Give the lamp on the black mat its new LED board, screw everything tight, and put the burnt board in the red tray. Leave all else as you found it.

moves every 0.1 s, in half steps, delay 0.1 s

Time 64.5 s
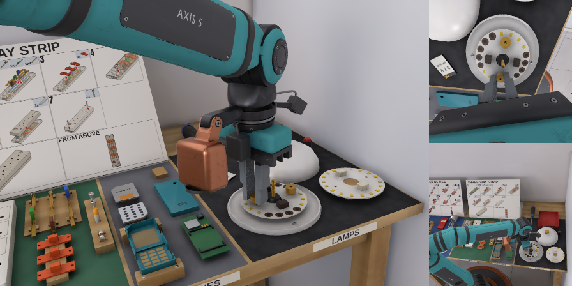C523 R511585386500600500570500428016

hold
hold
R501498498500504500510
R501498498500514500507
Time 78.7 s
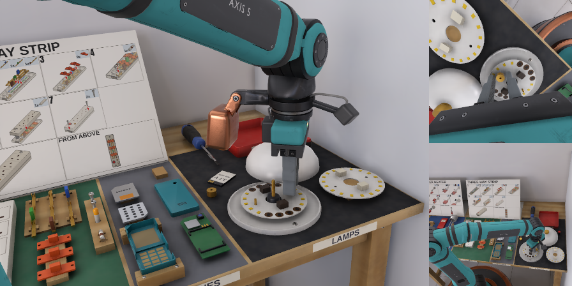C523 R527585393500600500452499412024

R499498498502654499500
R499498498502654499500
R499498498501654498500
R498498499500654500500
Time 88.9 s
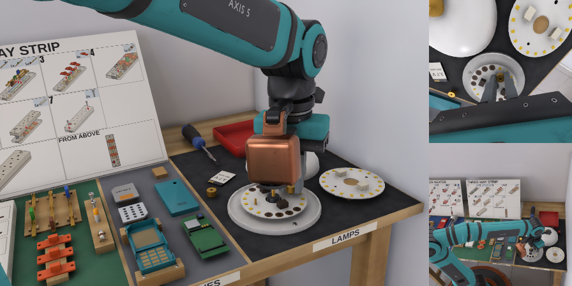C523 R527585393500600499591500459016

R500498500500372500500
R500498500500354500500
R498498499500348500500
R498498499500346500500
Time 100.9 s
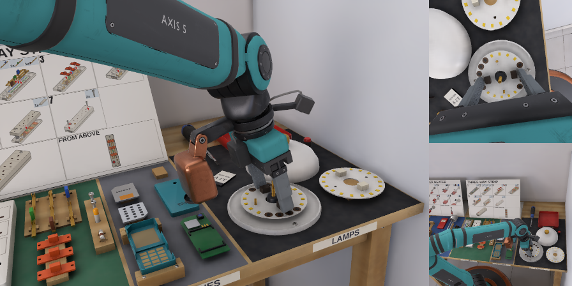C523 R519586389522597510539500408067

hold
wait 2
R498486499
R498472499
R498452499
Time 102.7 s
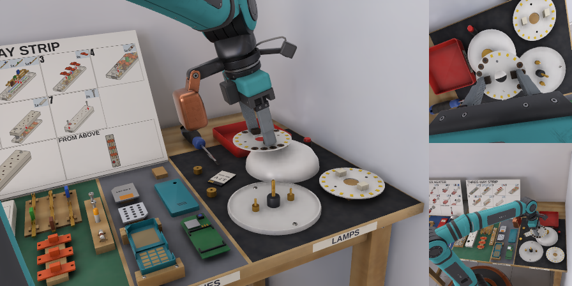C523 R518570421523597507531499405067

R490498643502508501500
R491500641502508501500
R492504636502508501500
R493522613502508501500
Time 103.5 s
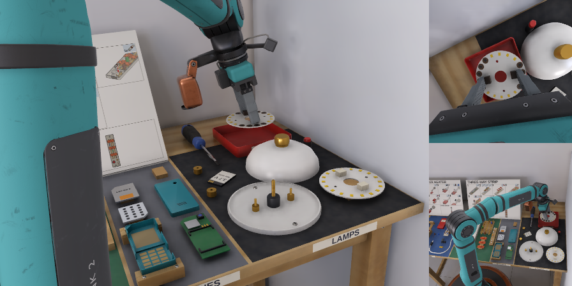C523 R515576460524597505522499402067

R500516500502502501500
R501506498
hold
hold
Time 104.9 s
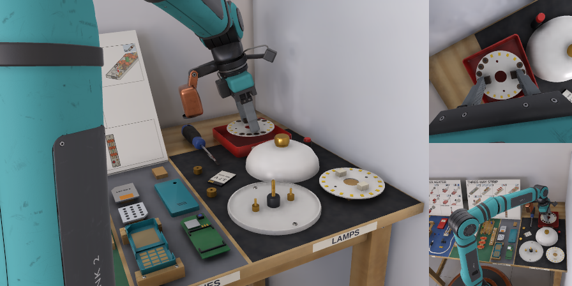C523 R515582461524597505521500402067

R501538498
R501534498
R501526498
hold
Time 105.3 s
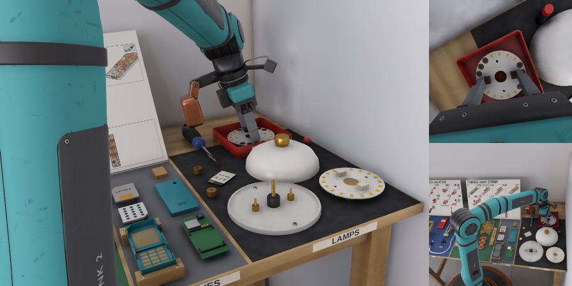C523 R515587461524597505521500402067

hold
hold
hold
R499498498500500500515
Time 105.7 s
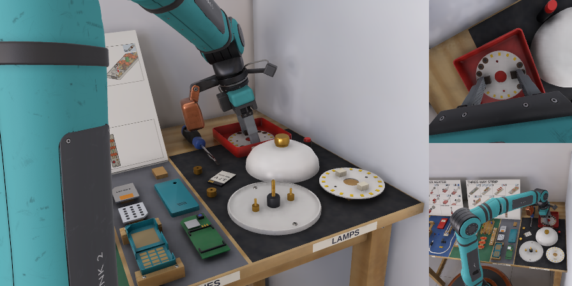C523 R515588461524597505521500402067

hold
hold
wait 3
R501478498
R501456498
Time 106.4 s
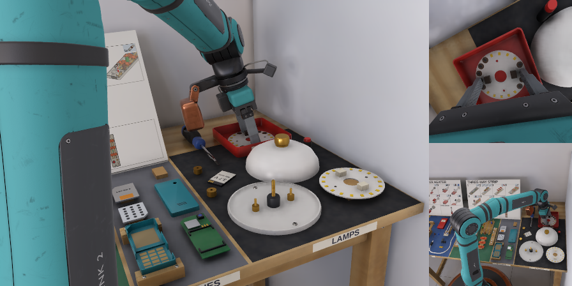C523 R515588461524597505521500402082

R501426498
R502408492500498500500
R513412479500494500500
R528432456500492500500
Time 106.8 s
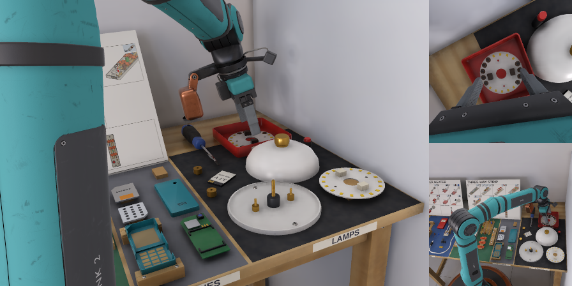C523 R515578460524597505521500402082

R549458427500492500500
R566478399501492498500
R576490381501492498500
R581494372501490498500
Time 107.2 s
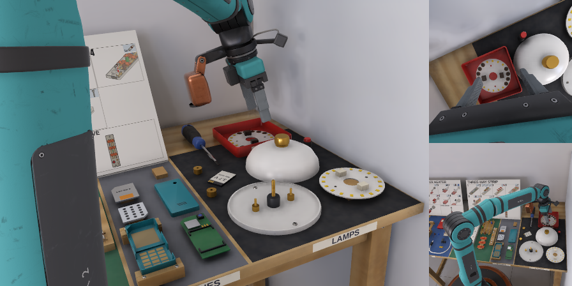C523 R521572452524597506525500403082

R583496371501490498500
R584498369501490498500
R584498369499492498500
R584498369499492498500
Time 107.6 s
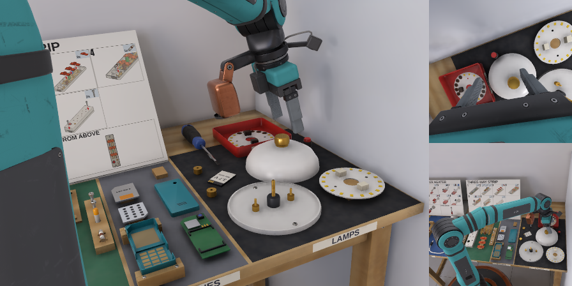C523 R534571432524597508530501405082

R583498371498492499500
R582502374500492500500
R572518388501492498500
R559536409501492498500
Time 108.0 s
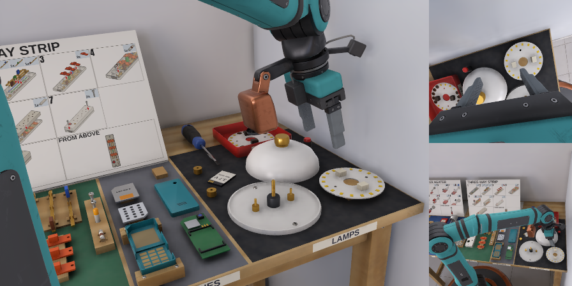C523 R547571413524597509535501406082

R538548438499492498500
R521546467
R507534485
R501518496
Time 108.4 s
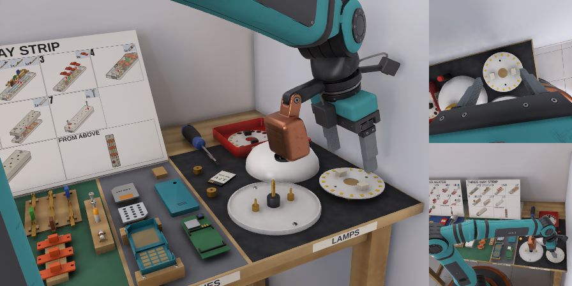C523 R555578401524597511539501408082

hold
R498502499
hold
hold
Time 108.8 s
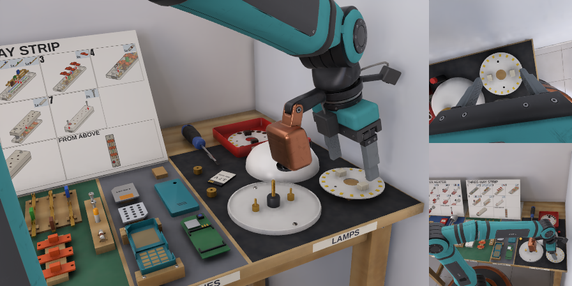C523 R555580401524596510539500408082

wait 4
R498498499
hold
hold
R498510499
R498522499
R498532499
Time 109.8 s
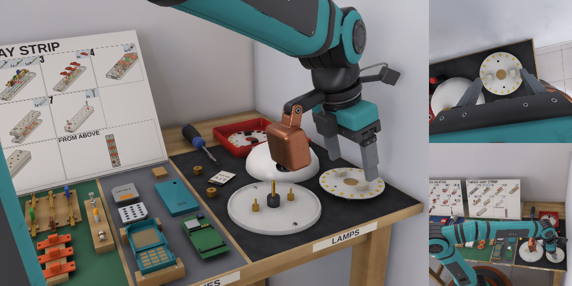C523 R555581401524596510539500408082

R498532499
R498522499
R499512498
hold
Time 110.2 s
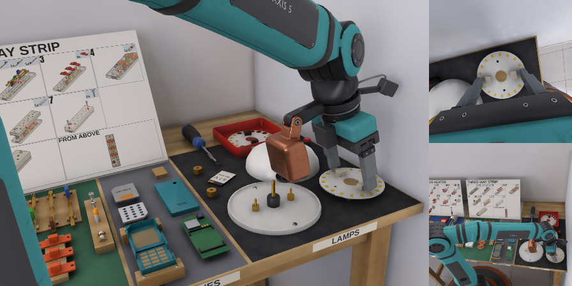C523 R555586401524596510539500408082

hold
hold
R498498499500500500473
hold
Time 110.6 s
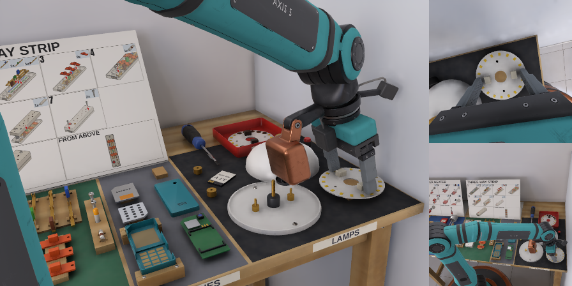C523 R555586401524596510539500408082

hold
hold
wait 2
R500480500
R498462499
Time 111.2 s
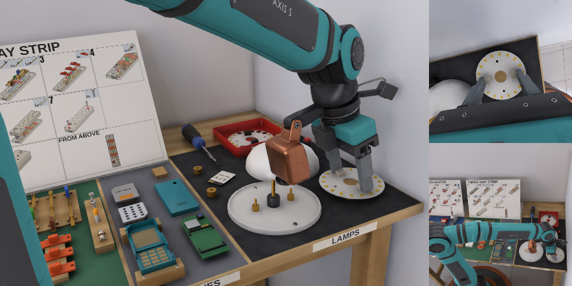C523 R555586401524596510539500408067

R489436495
R472424489
R441434480
R411458471
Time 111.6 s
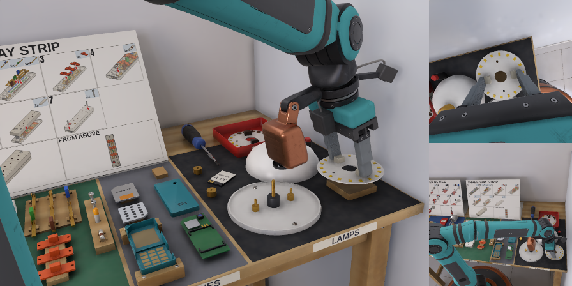C523 R553577400524596510539500408067

R384480463
R368492458
R367496456
R375500458
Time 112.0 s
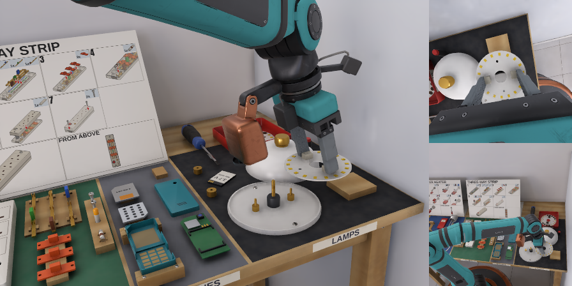C523 R536574395525596510539500408067

R400512465
R428524476
R458536487
R479538494
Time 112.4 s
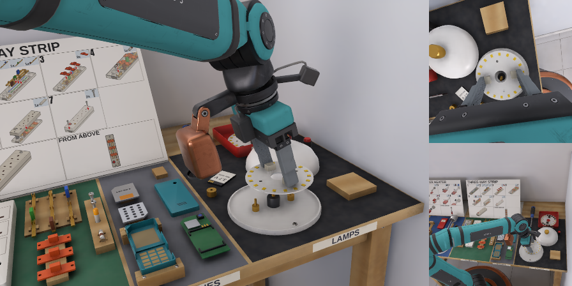C523 R521576390525596510539500408067

R491528495
hold
hold
hold
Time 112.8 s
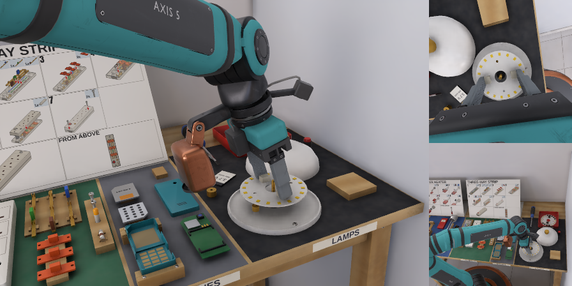C523 R519581389524596510539500408067

hold
R500506500
R500512500
R500518500
R499520498
R499520498
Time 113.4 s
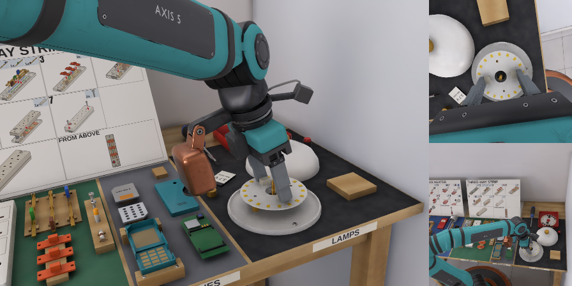C523 R519582389524596510539500408067

R499518498
hold
R498506499
hold
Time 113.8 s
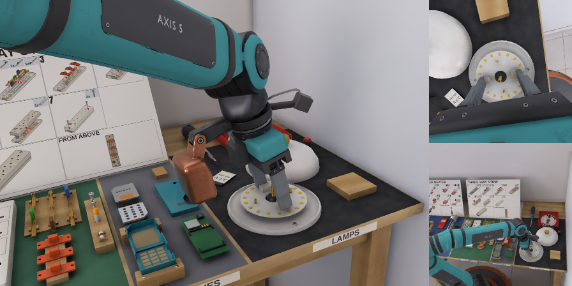C523 R519585389524596510539500408067

hold
hold
R501498498500500500515
hold
hold
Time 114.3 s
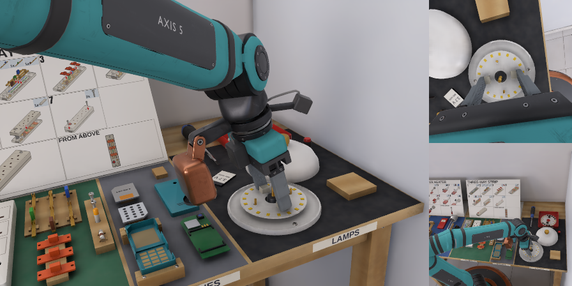C523 R519586389524596510539500408070

hold
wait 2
R498484499
R498468499
R496448501499504502500
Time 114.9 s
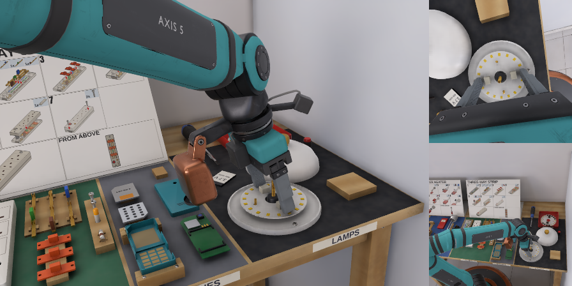C523 R519586389524597510539500408082

R490436505499510504500
R472446523498518508500
R454466542497524511500
R434484568495528515500
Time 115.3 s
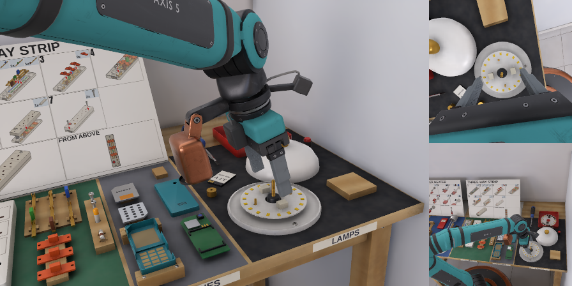C523 R518577390523597509535500406082

R418494584497530516460
R406498595497530518460
R401500598497530518460
R401500600499530518472
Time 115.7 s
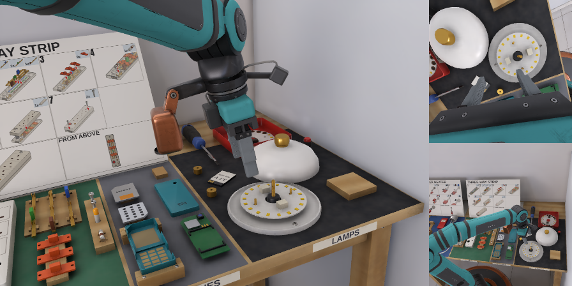C523 R507576402516599503520500402056

R403502598499530516500
R413518587501530517500
R428536572501530517500
R450544548502526515500
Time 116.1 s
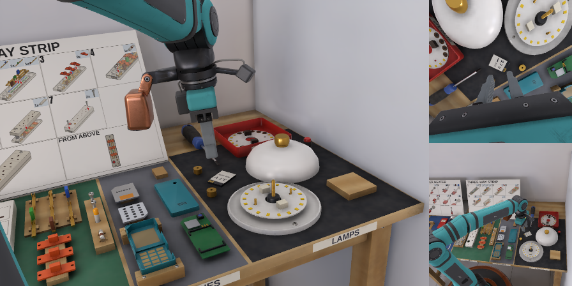C523 R492576417508600500504500400028

R471542527500520513500
R487528509
R496516501
R500506500501502502500
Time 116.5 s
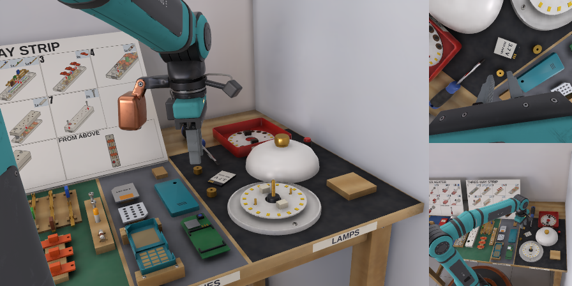C523 R486583423501600499492499400028

hold
hold
hold
hold
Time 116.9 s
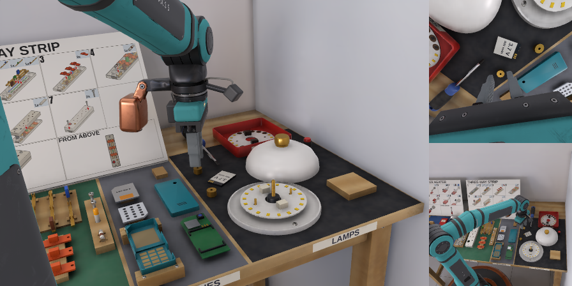C523 R486584423500600500491500400028

R499510498
R499522498
R499530498
R499532498
hold
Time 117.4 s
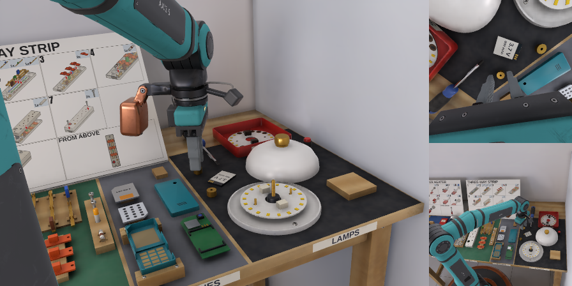C523 R485587423500600500491500400028

R501512498
hold
hold
hold
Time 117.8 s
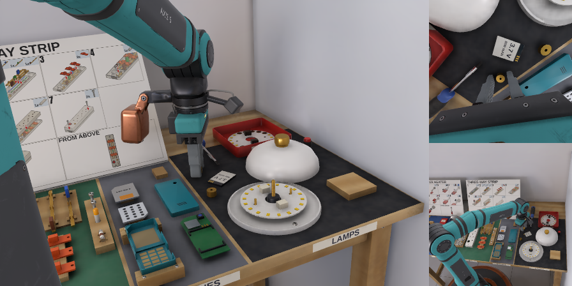C523 R485590423500600500491500400028

R499498498500500500472
hold
hold
hold
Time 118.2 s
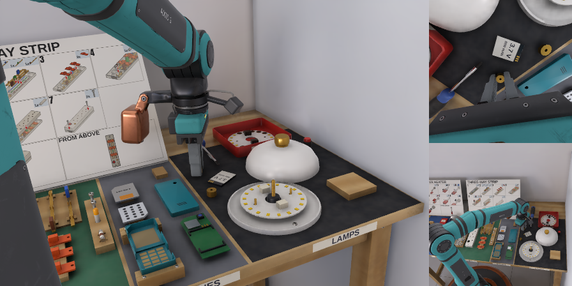C523 R485590423500600500491500400016

R501498498
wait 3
R501478498500498500500
R501456498500494500500
R504426495502484501500
R512410487502474501500
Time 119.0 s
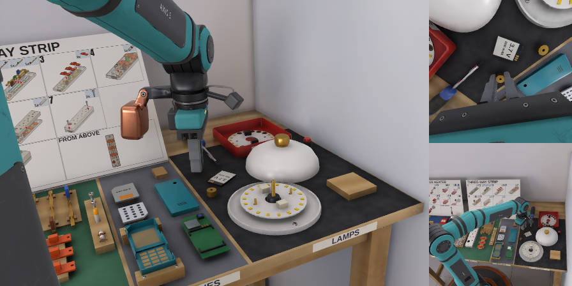C523 R486586423500600500493500400016

R539422468500462500500
R568444447500456500500
R595472426500452500500
R612486415501452498500
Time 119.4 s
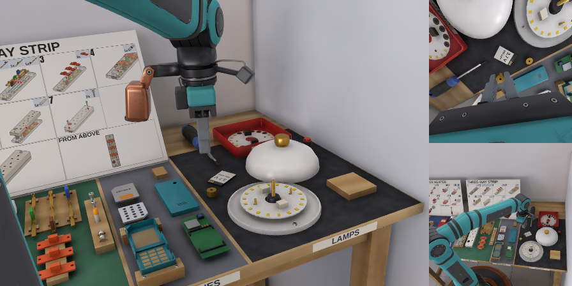C523 R492575419499600500512500401016

R620494407499452498500
R623498404499452498500
R623500404499452498500
R616502408499452498500
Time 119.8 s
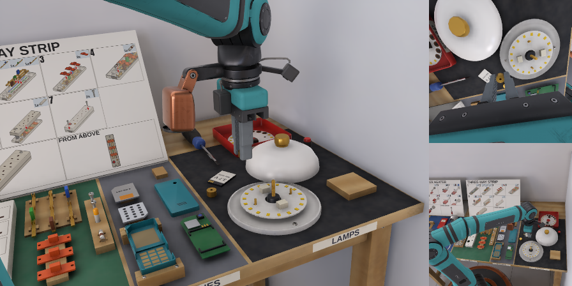C523 R510574405499600501538501407016

R596510425499454498500
R571520444499456498500
R542532465499468498500
R520538481499478498500
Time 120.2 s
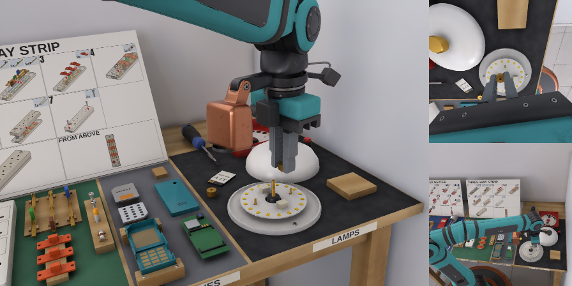C523 R525576394499600500560501420016

R507530492
hold
hold
hold
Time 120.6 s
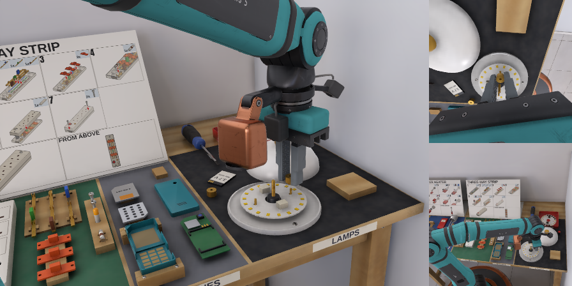C523 R527581392500600500565500424016

hold
R500506500
R500512500
R498516499
R499516498
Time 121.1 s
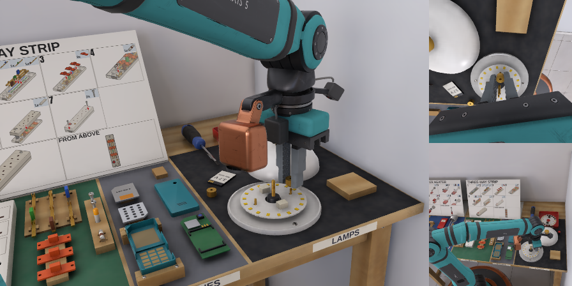C523 R527582393500600500565500424016

R499516498
R499514498500508500500
R498510499500546500500
R498504499500592500500
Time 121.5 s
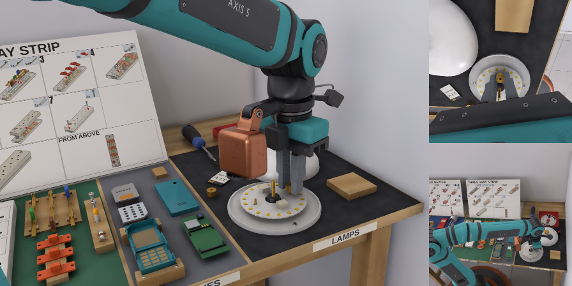C523 R527585393500600500563500423016

R498504499500628500500
R498504499502646501500
R498504499502652501500
R498504499502656501500
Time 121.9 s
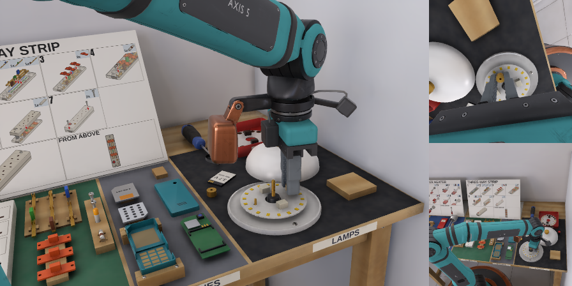C523 R527585393500600500504500400016

R498504499500656500500
R498502499500656500500
R499502498500656500500
R499502498500656500500
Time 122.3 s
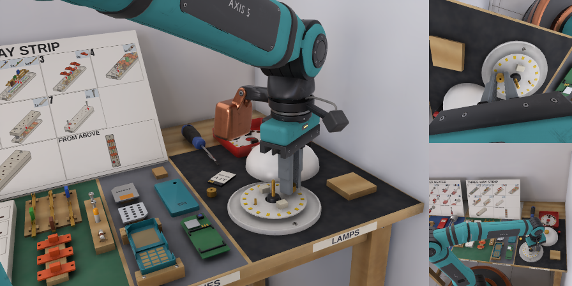C523 R527585393500600500429500430016

R499502498501656498500
R499502498501656498500
R499502498501656498500
R499502498500656500500
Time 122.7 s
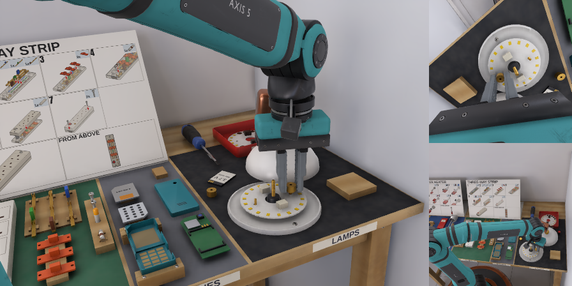C523 R527585393500600500400500506016

R499502498500656500500
R499502498500656500500
R499502498500656500500
R499502498500656500500
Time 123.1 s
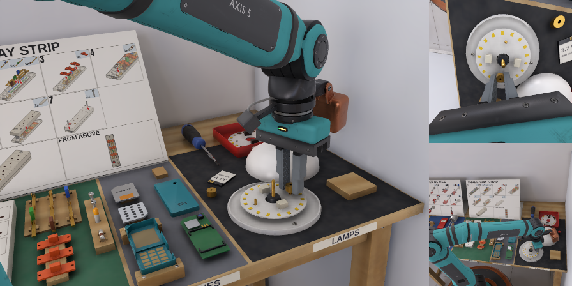C523 R527585393500600500437500578016

R499502498500656500500
R499502498498656499500
R499500498500656500500
R499500498500656500500
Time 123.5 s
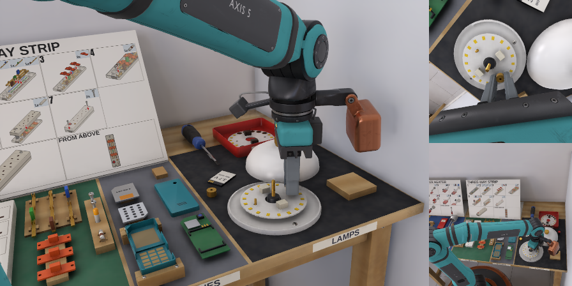C523 R527585393500600500526500597016

R497500497500658500500
R497500497500656500500
R497500497499656502500
R498500499499656502500
